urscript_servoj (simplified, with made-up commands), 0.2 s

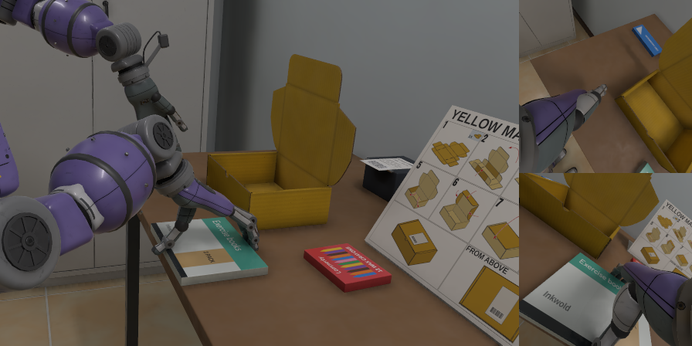R joints 36 19 -45 111 -6 -79 48, 444 -50 764, 2 0 -100, 100 1 2, 96, tips 15 -35 108, 20 123 112, 4 124 113, -13 122 112. L joints 64 74 -60 122 58 -56 138, 456 229 880, 27 -74 -61, -30 -67 68, 29, tips 55 -104 74, 26 -141 100, 4 -154 102, -18 -145 98. Torso joints 438. Base. Camera 169 -836 1172, 40 87 -31, 92 -39 8
right: servoj([0.6370, 0.3374, -0.7796, 1.9401, -0.1086, -1.3754, 0.8420])
right: rq_move(0)
right: set_thumb([0.015, -0.035, 0.108])
right: set_index([0.020, 0.123, 0.112])
right: set_middle([0.004, 0.124, 0.113])
right: set_ring([-0.013, 0.122, 0.112])
left: servoj([1.1114, 1.2949, -1.0452, 2.1238, 1.0089, -0.9704, 2.4019])
left: rq_move(179)
left: set_thumb([0.055, -0.104, 0.074])
left: set_index([0.026, -0.141, 0.100])
left: set_middle([0.004, -0.154, 0.102])
left: set_ring([-0.018, -0.145, 0.098])
set_torso([0.438])
set_base([0.000, 0.000, 0.0000])

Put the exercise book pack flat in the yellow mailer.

right: servoj([0.6515, 0.1985, -0.8443, 1.8685, -0.2266, -1.4159, 0.8821])
right: set_thumb([0.017, -0.031, 0.111])
right: set_index([0.021, 0.121, 0.113])
right: set_middle([0.004, 0.123, 0.113])
right: set_ring([-0.012, 0.119, 0.113])
left: servoj([1.1106, 1.2965, -1.0451, 2.1231, 1.0107, -0.9666, 2.4002])
left: set_index([0.026, -0.143, 0.097])
left: set_middle([0.004, -0.153, 0.102])
